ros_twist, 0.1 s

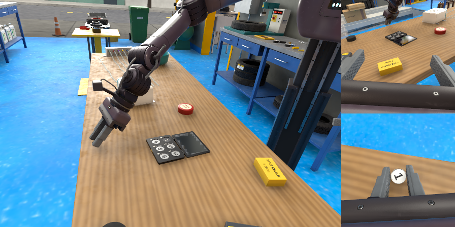R 613 -549 837, 54 -31 -78, -51 -86 0, 25. L 339 67 960, 28 -95 -13, -94 -25 -21, 110. Camera 964 -135 1228, -78 -39 -49, -48 87 7

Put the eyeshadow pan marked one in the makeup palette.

right_twist: {linear: {x: -0.162, y: 0.166, z: 0.006}, angular: {x: 0.01, y: 0.00, z: 0.08}}
right_gripper: {position: 0.023}
left_twist: {linear: {x: -0.005, y: -0.001, z: 0.002}, angular: {x: 0.00, y: 0.00, z: 0.00}}
left_gripper: {position: 0.110}
